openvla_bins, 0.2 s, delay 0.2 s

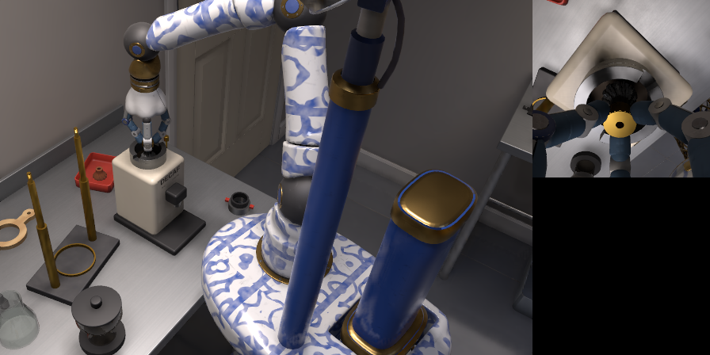R -268 -83 1264, -10 73 67, 93 30 -20, 19, tips 0 -19 146, 15 8 145, -15 7 146. Base. Camera 1073, 11 -74 -67

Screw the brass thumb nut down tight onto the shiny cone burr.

128 129 129 128 128 128 8 128 128 128 128 128 128 128 128 128 128 128 128
